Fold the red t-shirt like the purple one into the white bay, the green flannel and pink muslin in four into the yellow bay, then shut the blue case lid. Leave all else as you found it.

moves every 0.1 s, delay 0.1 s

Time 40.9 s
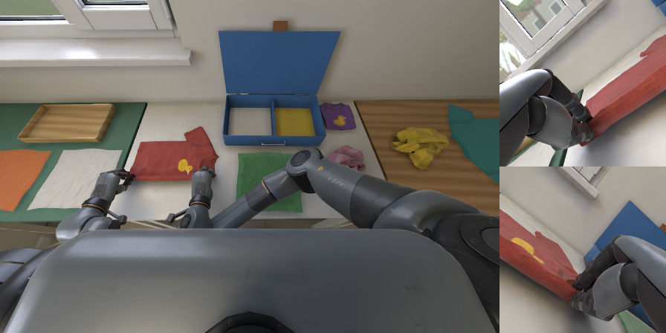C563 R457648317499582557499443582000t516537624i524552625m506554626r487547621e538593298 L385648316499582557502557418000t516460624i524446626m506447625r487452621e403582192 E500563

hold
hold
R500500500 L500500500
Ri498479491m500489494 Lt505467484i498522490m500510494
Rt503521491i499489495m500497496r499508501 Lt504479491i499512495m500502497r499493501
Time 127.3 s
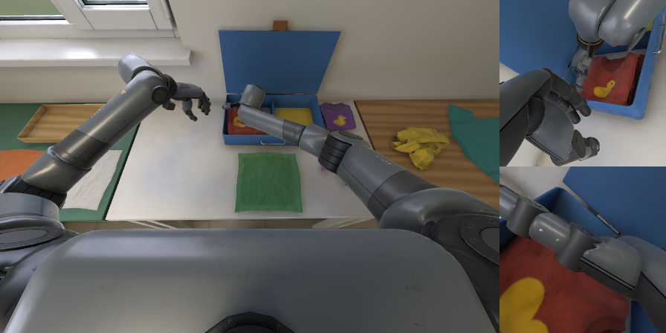C563 R499650400500600501501499600072t625518541i529606623m506607625r482607621e557586306 L455612364501600500431501428030t517477624i526430625m506430624r485429621e389581274 E500563

Rm500498499
Rm500500498
Rm500502497
R500500499m500502499
R500500498m500502501
R500500496m500500502
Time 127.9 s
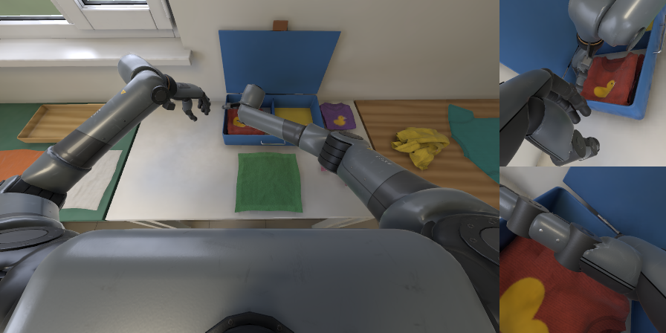C563 R499650399500600500501500600072t625518541i529606623m506607623r482607621e557586306 L455612364501600500431501428030t517477624i526430625m506430624r485429621e389581274 E500563

R500500494m500501501
R500499492m500500501
R500500491m500499500
R501500492e508500499
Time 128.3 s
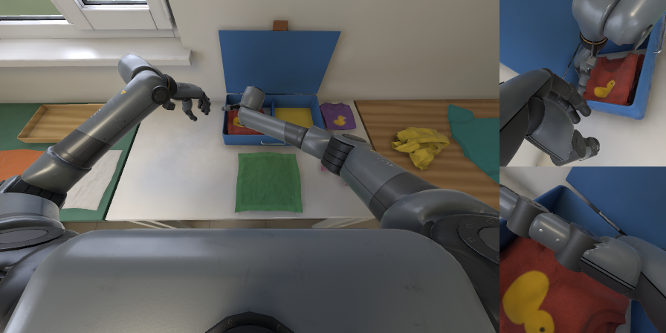C563 R499650397500600500501500600073t625518541i529606623m506608625r482607621e559587305 L455612364501600500431501428030t517477624i526430625m506430624r485429621e389581274 E500563

R501500492
R500500491
R500500491
R500500492
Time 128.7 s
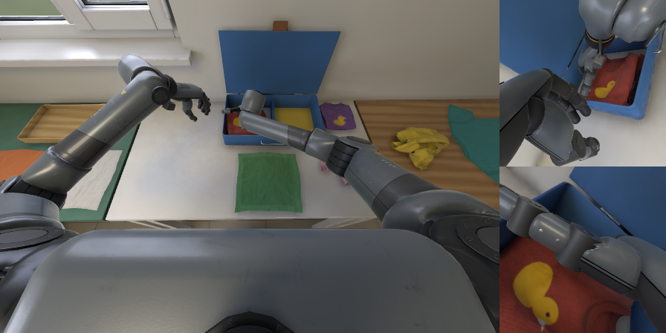C563 R499650393500600500501500600072t625518541i529607623m506607625r482607621e562588304 L455612364501600500431501428030t517477624i526430625m506430624r485429621e389581274 E500563

R500500493
R500500495
hold
hold
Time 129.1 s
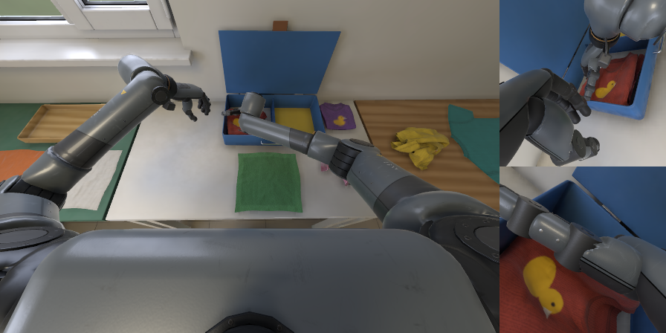C563 R499650390500600500501500600072t625518541i529607623m506607625r482607621e564589303 L455612364501600500431501428030t517477624i526430625m506430624r485429621e389581274 E500563

hold
R500499503
R500498506
R500496508
R500494508
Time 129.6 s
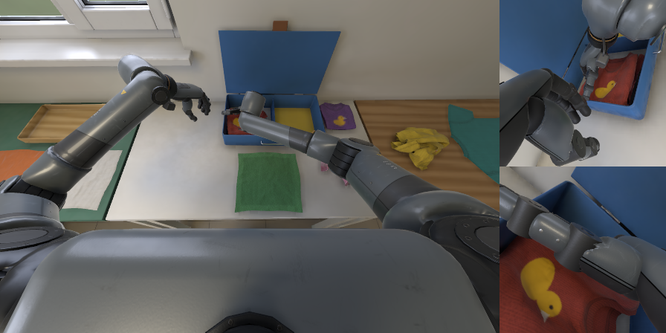C563 R499650392500600500501500600072t625518541i529607623m506607625r482607621e564589304 L455612364501600500431501428030t517477624i526430625m506430624r485429621e389581274 E500563

R500491505
R500487502
R501481501
R503477501
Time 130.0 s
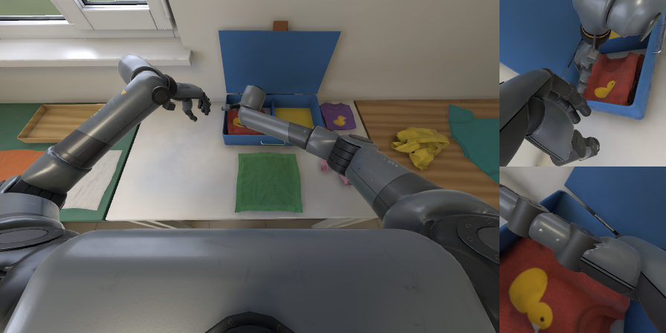C563 R499646394500600500501500600072t625518541i529606623m506607625r482607621e563587305 L455612364501600500431501428030t517477624i526430625m506430624r485429621e389581274 E500563

R504475500499500500500
R505476498498500500500
R508476495496500500500e512490505
R511476490494500500500
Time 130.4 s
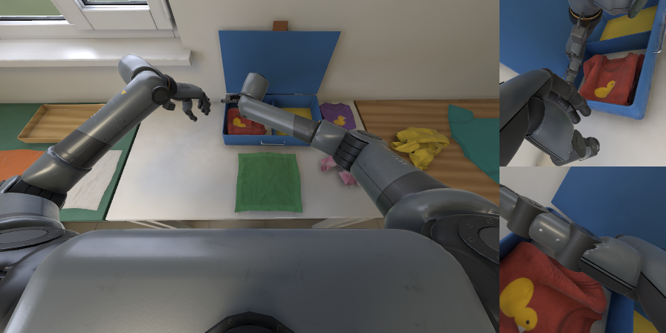C563 R501635394500600499501501600072t625518541i529606623m506607625r482607621e567584306 L455612364501600500431501428030t517477624i526430625m506430624r485429621e389581274 E500563

R515475485494500500500
R519475479494500500500
R523475474493500500500
R524476472493500500500
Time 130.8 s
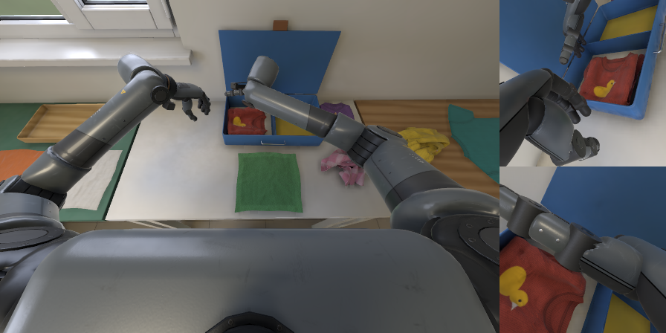C563 R507624387500600491501509600072t625518541i529606623m506607625r482607621e575581306 L455612364501600500431501428030t517477624i526430625m506430624r485429621e389581274 E500563

R521480475495500500500
R516485481496500500500
R509493490
hold
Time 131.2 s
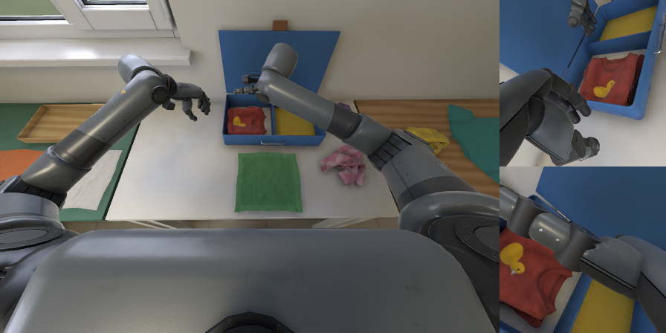C563 R516615376499599484501516599072t625518541i529606623m506607625r482607621e585580302 L455612364501600500431501428030t517477624i526430625m506430624r485429621e389581274 E500563

R500501500
hold
hold
Lt499504501i500495501m500504498r500501500
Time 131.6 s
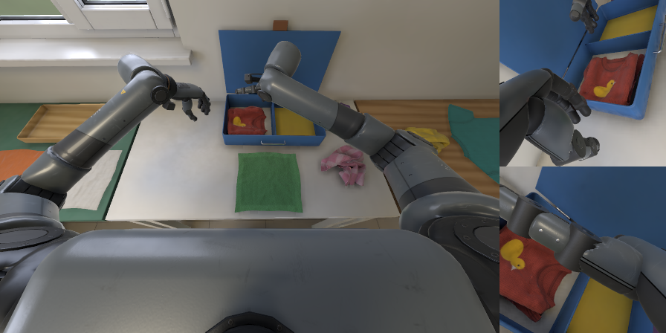C563 R517615376499599483501517599072t625518541i529606623m506607625r482607621e586580302 L455612364501600500431501428030t517477624i526430625m506430624r485429621e389581274 E500563

Lt499515502i501483502m500516487r501511495
Lt500526501i503473501m500525468r502528475
Lt501528498i503474498m500519463r502528459
Lt501523496i502481496m500509470r501517456
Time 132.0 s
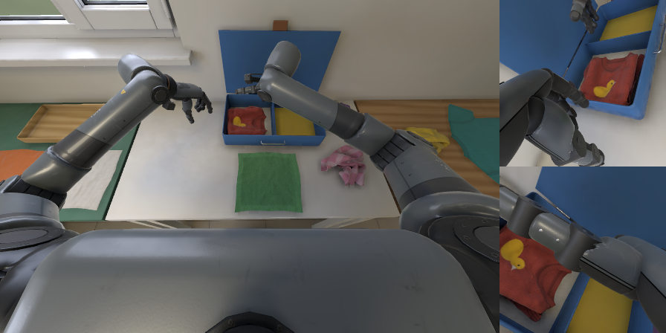C563 R517615376500599483501517599072t625518541i529606623m506607625r482607621e586580302 L455612364501600500431501428049t516495626i528408627m506451602r487450606e389581274 E500563

Lm500502481r500504471
Lr500501489
Lm500501494r500500495
Lr500500497
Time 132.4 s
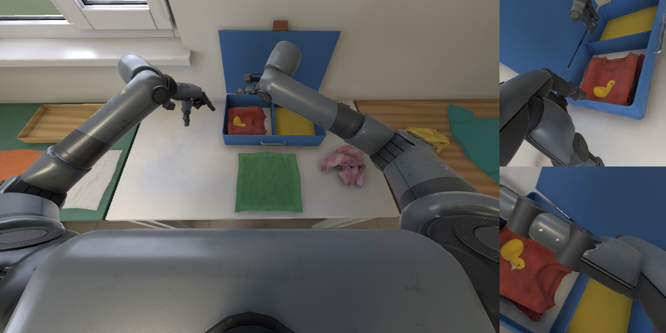C563 R517615376500599483501517599072t625518541i529606623m506607625r482607621e586580302 L455612364501600500431501428068t517512622i529399625m506456577r487460570e389581274 E500563

hold
hold
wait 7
R508499496501499500500 L506500502500497501500t500489502i500503500
R517498493502498500500 L512500504500494501500t500483502i499508500
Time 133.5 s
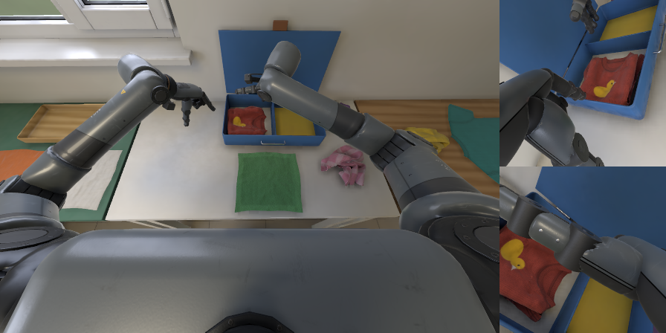C563 R517615376500599483501517599072t625518541i529606623m506607625r482607621e586580302 L455612364501600500431501428068t517513622i529399625m506456575r487460567e389581274 E500563

R527497489503496500500e527498483 L521500505500491500500t500484501i499509499
R533496485504495500500e534496477 L527501507500488500500t500489500
R535497482504495501500 L529502508500486500500t500490500i500506499
R534497482504495501500 L529503508500486500500t499487500i499510500
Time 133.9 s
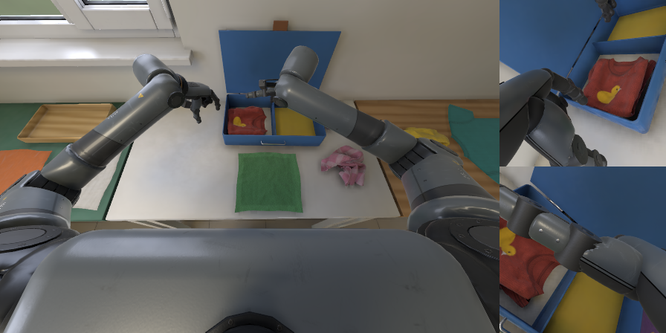C563 R528613371501599488495512599072t625518541i529606623m506607625r482607621e597580295 L463612367500600500441500419046t517495624i528410625m506456575r487460567e394584279 E500563

R532497482504495500500 L528504507500487500500t500487500i499513500
R531498481504495500500 L529504507501487500500t500490500i499512500
R531498480504495501500 L530504506501486500500t500493500i499511500
R530499479504495501500 L531505505500486500500t500498499i499506499r500500499
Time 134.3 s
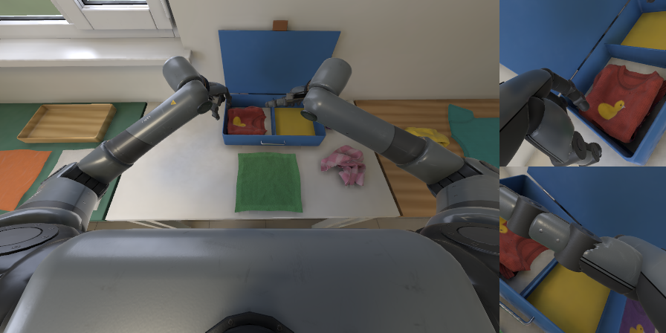C563 R542612363500600495487505599072t625518541i529606623m506607625r482607621e611577280 L476614370500600500459500409026t517482624i526422625m506456575r487460567e404589286 E500563

R529499479503496500500 L531505505500488500500t500504500i500501500r500499500
R528500479502496500500 L531506505500489500500t500499500i500502500r500499500
R526500478501497500500 L532509505500490500500t500493499i499508499m500500499r500500499
R525500477500497500500e516468468 L533511505501491500500t501479496i498520495m500500497r500500497
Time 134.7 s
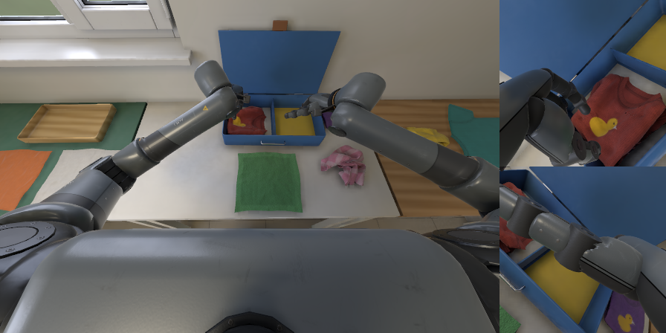C563 R555612354500600500480500598072t625518541i529606623m506607625r482607621e622570264 L490616372500600499478500403023t517481624i526427625m506456575r487459567e416593293 E500563

R525500476499497500500e514463468 L533512504501492500500t500498500i500501500m500500501r500501500
R524500475500498500500 L533514503500492500500t500505501i501494502m500500501
R523500474500498500500 L534516503500492500500i501489503m500500502
R520500474499497500500e503473468 L534517503501492500500
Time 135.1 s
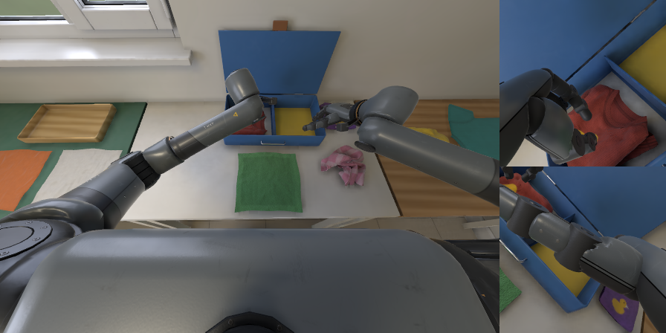C563 R566612344500600501476499597072t625518541i529606623m506607625r482607621e628555249 L504622374500600500491500400011t517473623i525434624m506456574r487460566e430594297 E500563

R515501478499497500500e500494471 L528514502501493500500
R512501484e499503477 L520510501500495500500
R506500491e499502487 L510505501
hold
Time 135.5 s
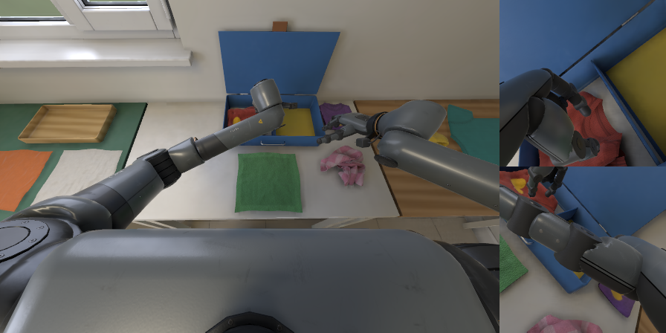C563 R573613334499600500472499596072t625518541i529606623m506607625r482607621e628549236 L517628376500600500501500400018t517478624i526430625m506456575r487460566e443594299 E500563

R500500500
hold
hold
hold
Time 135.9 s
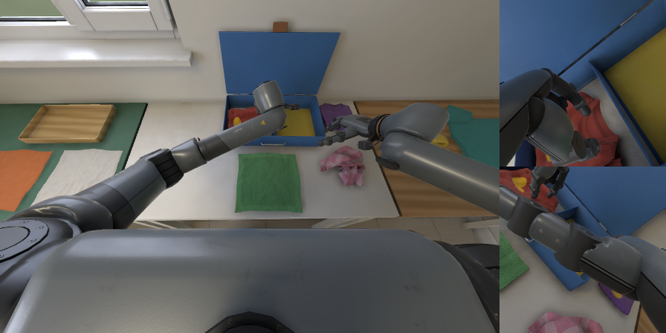C563 R573613334500600500473500596072t625518541i529606623m506607625r482607621e629550235 L518629376500600500502500400018t517478624i526430625m506456575r487460566e444594299 E500563

Rt499498504
Rt490486529
Rt469475554
Rt441472565
